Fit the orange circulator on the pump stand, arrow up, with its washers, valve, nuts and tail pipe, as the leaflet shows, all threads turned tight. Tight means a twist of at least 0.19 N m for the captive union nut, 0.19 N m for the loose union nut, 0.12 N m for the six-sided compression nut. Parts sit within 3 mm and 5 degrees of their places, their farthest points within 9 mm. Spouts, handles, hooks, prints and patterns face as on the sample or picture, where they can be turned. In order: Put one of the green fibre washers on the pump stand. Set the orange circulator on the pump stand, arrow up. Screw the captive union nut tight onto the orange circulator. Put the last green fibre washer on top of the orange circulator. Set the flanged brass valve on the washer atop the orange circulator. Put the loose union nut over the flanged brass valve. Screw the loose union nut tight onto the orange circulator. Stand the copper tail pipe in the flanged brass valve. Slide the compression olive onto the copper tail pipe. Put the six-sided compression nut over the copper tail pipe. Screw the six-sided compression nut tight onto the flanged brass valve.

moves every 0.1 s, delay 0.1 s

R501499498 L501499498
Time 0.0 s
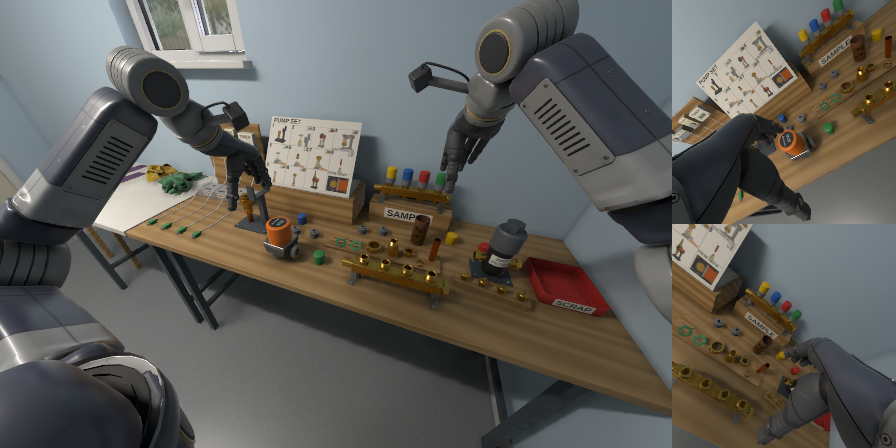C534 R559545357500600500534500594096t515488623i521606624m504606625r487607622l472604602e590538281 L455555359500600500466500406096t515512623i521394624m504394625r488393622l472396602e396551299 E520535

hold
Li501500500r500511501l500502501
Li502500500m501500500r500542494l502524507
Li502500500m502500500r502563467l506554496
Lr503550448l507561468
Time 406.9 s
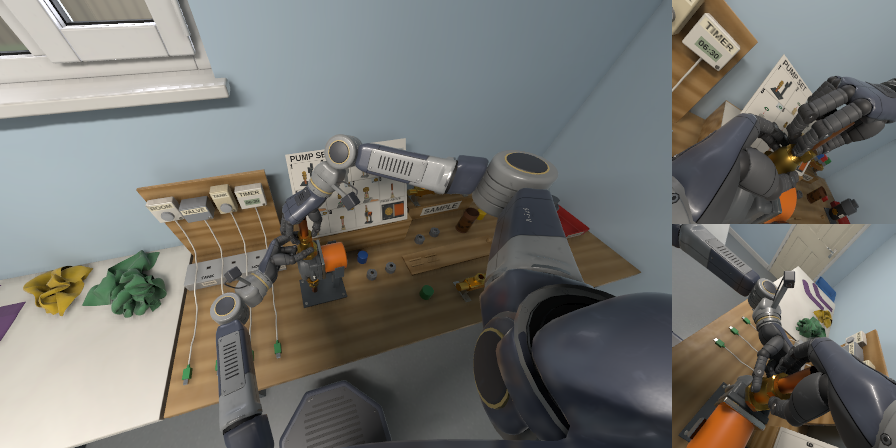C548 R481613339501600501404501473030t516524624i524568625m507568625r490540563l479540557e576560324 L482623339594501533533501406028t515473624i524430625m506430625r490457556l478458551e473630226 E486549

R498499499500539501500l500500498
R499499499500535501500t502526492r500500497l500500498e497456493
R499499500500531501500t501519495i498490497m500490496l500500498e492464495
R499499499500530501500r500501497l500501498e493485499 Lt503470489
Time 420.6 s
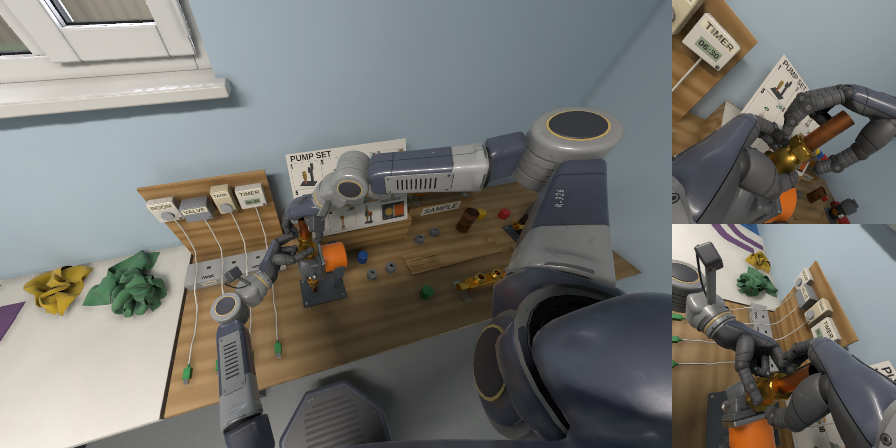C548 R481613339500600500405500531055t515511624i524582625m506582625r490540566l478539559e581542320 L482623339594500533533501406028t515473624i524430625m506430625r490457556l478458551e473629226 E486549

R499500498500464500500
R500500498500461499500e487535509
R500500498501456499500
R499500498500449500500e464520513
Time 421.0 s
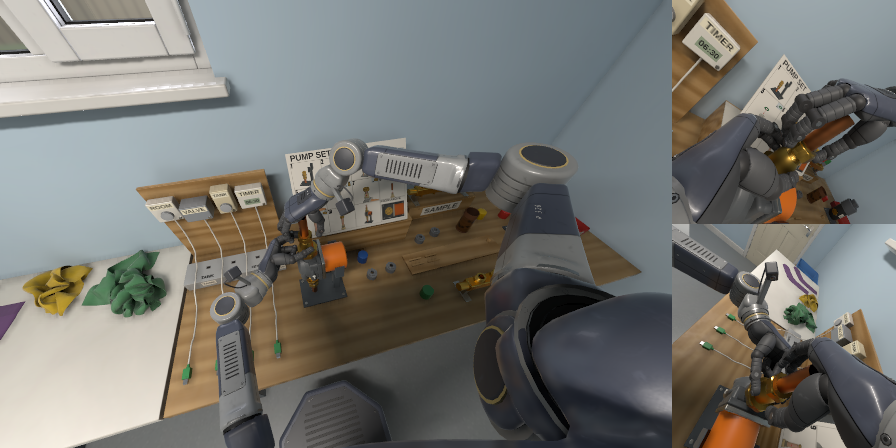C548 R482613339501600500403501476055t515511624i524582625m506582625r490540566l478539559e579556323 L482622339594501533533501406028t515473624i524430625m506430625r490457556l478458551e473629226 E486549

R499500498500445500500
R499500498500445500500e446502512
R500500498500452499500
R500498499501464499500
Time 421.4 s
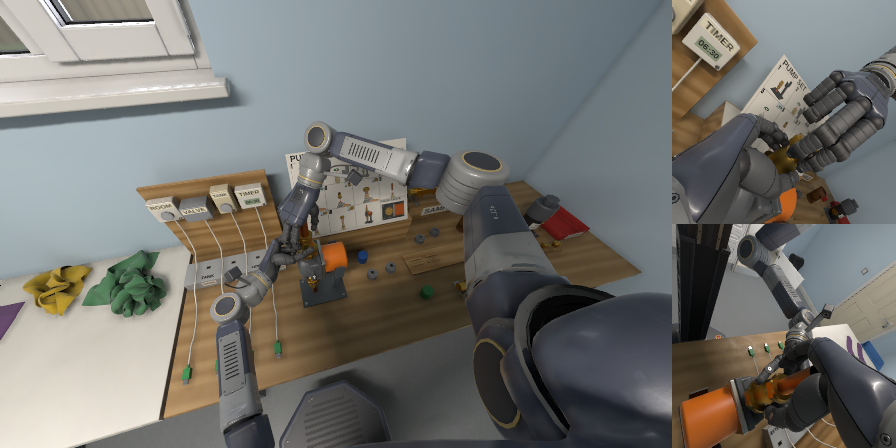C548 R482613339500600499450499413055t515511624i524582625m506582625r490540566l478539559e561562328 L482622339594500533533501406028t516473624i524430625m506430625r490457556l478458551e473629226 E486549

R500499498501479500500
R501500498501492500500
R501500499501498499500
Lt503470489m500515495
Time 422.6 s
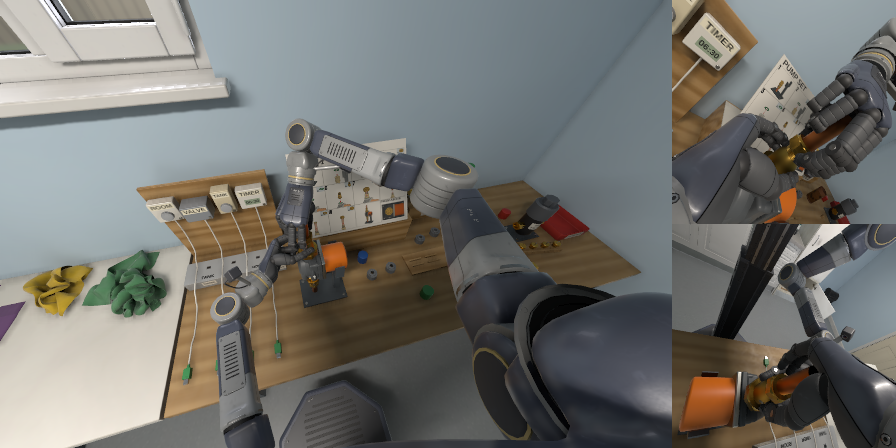C548 R482613339500600500476500403047t515515624i524577625m506577625r490540566l478539559e550565329 L482623339594500533533500406028t515473624i524430625m506429625r490457556l478458551e473629226 E486549

Rt500504500i500495500m500495500
Rt500504500i500495500m500495500
R500500498500501500500t500504500i500496500m500495500
R500499498500502500500t500504500i500495500m500495500
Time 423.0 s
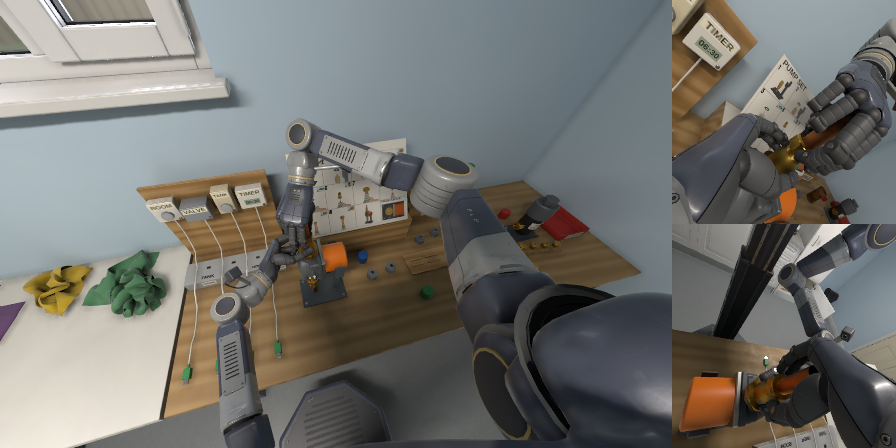C548 R482613339500600500475500403037t515520624i524572625m506571625r490540566l478539559e550565329 L482623339594500533533500406028t515473624i524430625m506429625r490457556l478458551e473629226 E486549

R500499499500506500500t500499500i500495500m500495500
R499499499500514500500i499500500m500494500
R499500499500526500500t500509498i499497499m500496498e525504498
R500500499501540500500t501520496i499492498m500492496r500500497l501500498
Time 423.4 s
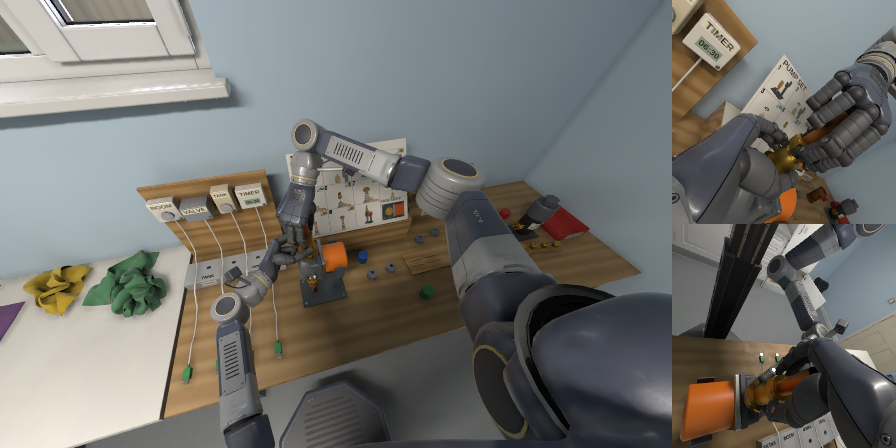C548 R482613339500600500460500408034t515519624i524570626m506567626r490540566l478539559e553566329 L482623339594500533533500406029t515473624i524430625m506429625r490457556l478458551e473629226 E486549

R500500500501551500500t502530492i499486496m500487494
R500500500500555501500t503528492i498486496r500500497l501501497
R500499500500554501500i498485496m499485494r500500497e544497486
R500499499500549500500l501500498
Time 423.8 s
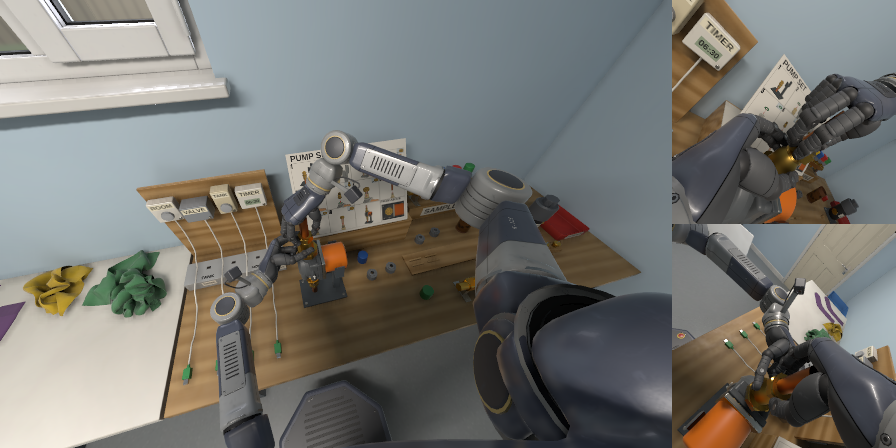C548 R481613339501600500405501470030t515523624i524569625m507568625r490540562l479540556e576568323 L482623339594501533533500406028t515473624i524430625m506429625r490457556l478458551e473629226 E486549

R499499499501545500500r500500497l500500498
R499499500501541501500e513473495
R500499500500538501500r500501497l500500498e506479498
R500499499500537500500
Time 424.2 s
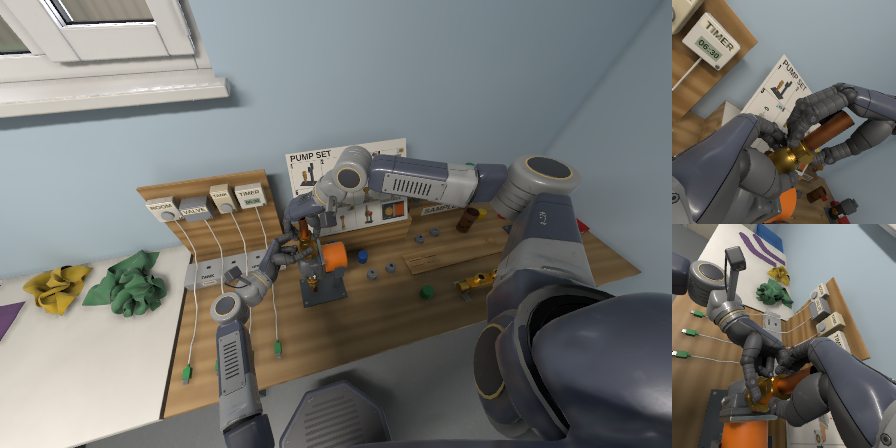C548 R481613339501600500403501525029t515523624i525568625m506568625r490540560l479540554e583560321 L482623339594500533533500406029t515473624i524430625m506429625r490457556l478458551e473629226 E486549

R500499499500538500500r500501497l500501498
R500499500500539500500
R500499500500541500500
R500499499501546500500r500501499l500501499
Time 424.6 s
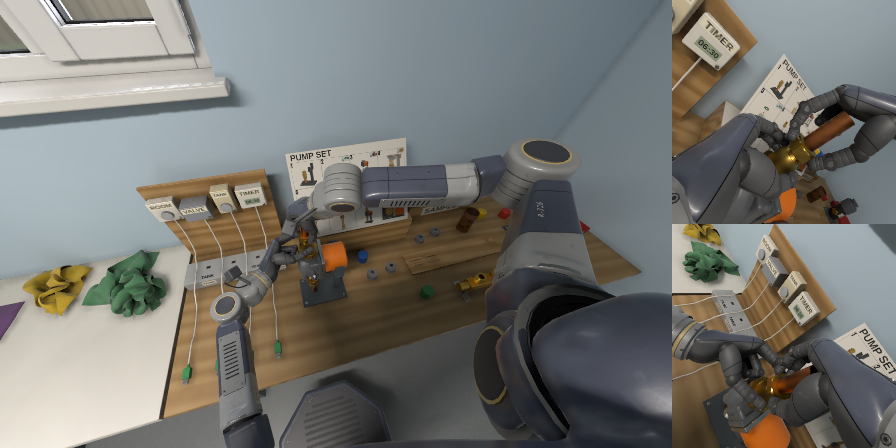C548 R482613339500600499433501574029t516524624i525568625m506568625r490541557l478541552e579554323 L482622339594501533533500406029t515473624i524430625m506429625r490457556l478458551e473630226 E486549

R500499499501552500500e450498514
R500499499500555500500
R501499499500556500500e442504507
R501500499500556499500e444490502
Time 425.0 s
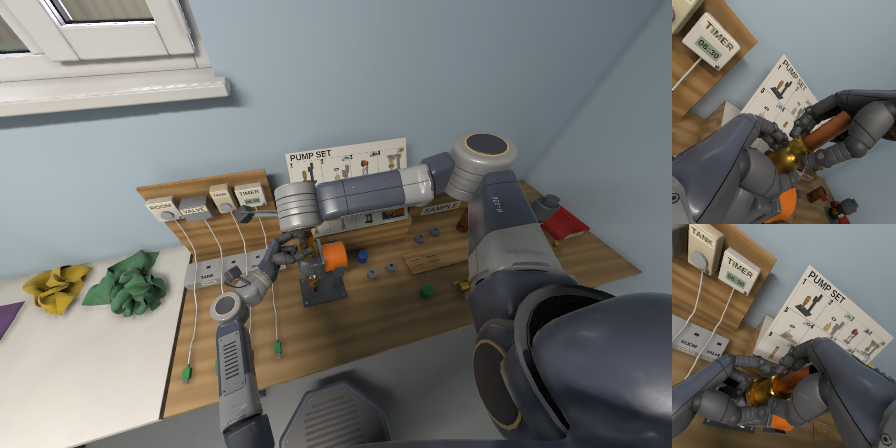C548 R482613339499600499516501599029t516523624i525568625m506568625r490542556l478542551e554554329 L482622339594500533533500406029t515473624i524430625m506429625r490457556l478458551e473630226 E486549

R502500498500555498500e448471496
R502500498500555499500e451460489
R502499498501554499500e456464485
R501499498501544500500e467475486
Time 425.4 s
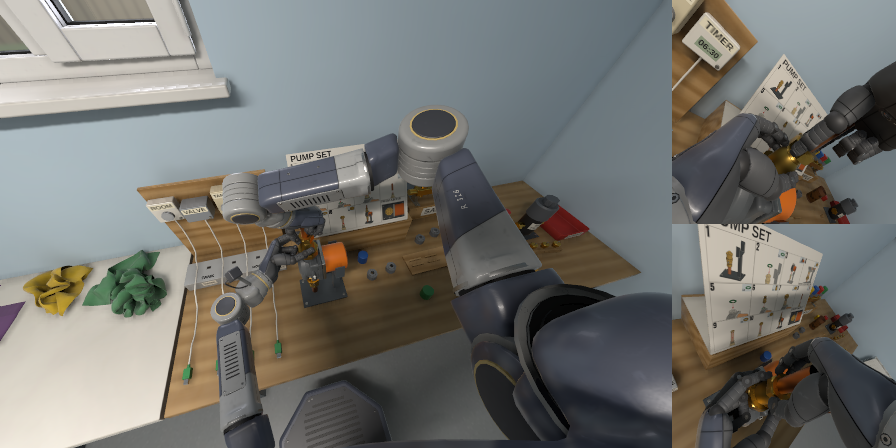C548 R482613340501600500584499555029t515523624i525568625m506568625r490542556l478542551e532541325 L482623339594500533533501406028t515473624i524430625m506429625r490457556l478458551e474629226 E486549

R501499498500531500500e479486490
R501499498499517500500
R501499497499506500500t506527492r499501500
hold
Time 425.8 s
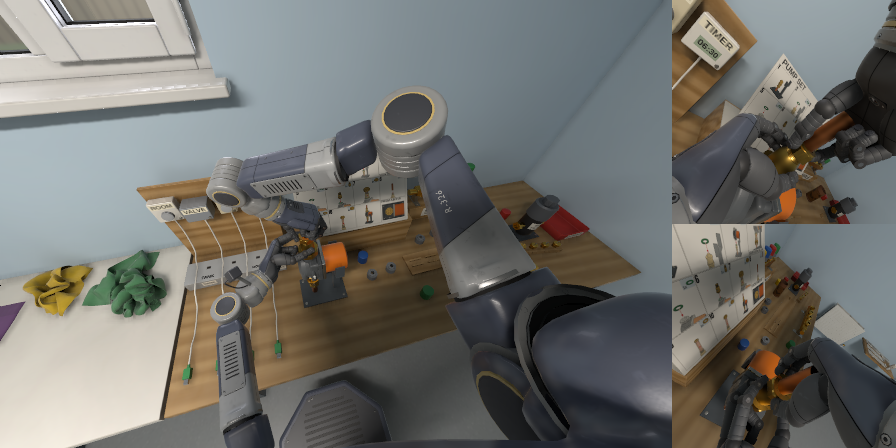C548 R482613340501600500596499527029t512523624i525567625m506568625r490542556l478542551e527537322 L482623339595500533533501405028t515473624i524430625m506429625r490457556l478458551e473630226 E486549

R501499497500500500500 Lt505470489m500516494
hold
Rt507527491i496486496
hold
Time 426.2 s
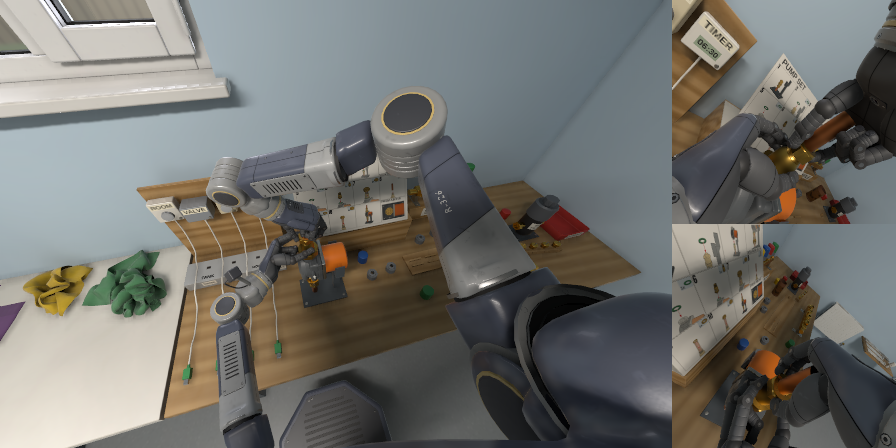C548 R482613339501600500596499527029t513523624i525567625m506568625r490543556l478542551e527537322 L482623339595500533533501405028t515473624i524430625m507429625r490457556l478458551e473630226 E486549

Re504510504
Rt507526492i497487496m500485495e506515506
Rt503513497i499493498m500493497
R500499499t499500500i501500500m500501500
